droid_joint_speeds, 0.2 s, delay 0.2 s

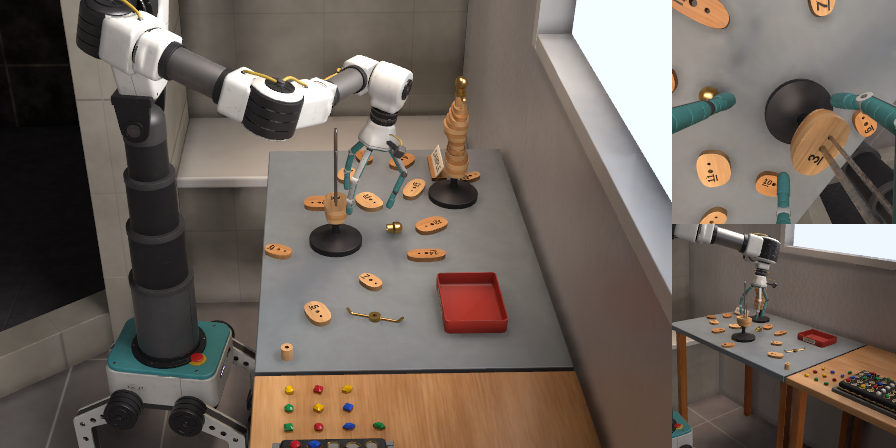R joints 76 24 -95 95 86 -87 -118, 514 -43 119, -20 -5 -98, -96 -17 21, 112, tips 0 -63 200, 53 30 200, -54 31 200. Torso joints 482. Base. Camera 720 -1942 1285, -12 83 -54, 99 14 0

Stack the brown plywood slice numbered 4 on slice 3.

[0.01, 0.45, 0.02, 0.30, -0.34, 0.23, -0.12, 0.36, 0.000, 0.000, 0.000, 0.000, 0.000, 0.000, 0.000, 0.000, 0.000, 0.000, 0.000, 0.000, 0.00]
